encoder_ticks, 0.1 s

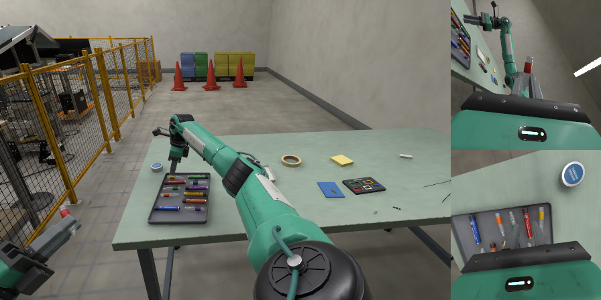R joints 61 56 -32 41 -113 89 -55, 661 -724 76, 23 13 -97, 50 -87 0, 28. L joints 33 -13 -34 88 99 -54 8, 522 -257 253, -12 -95 29, -27 32 91, 14. Torso joints 627. Camera 97 -85 597, 40 -79 -46, -89 -46 0
2747,2681,1681,2512,757,3062,1426,28,2419,1904,1662,3048,3173,1439,2144,14,627

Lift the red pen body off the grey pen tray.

2750,2666,1675,2492,751,3047,1418,28,2419,1904,1662,3047,3174,1439,2143,0,627
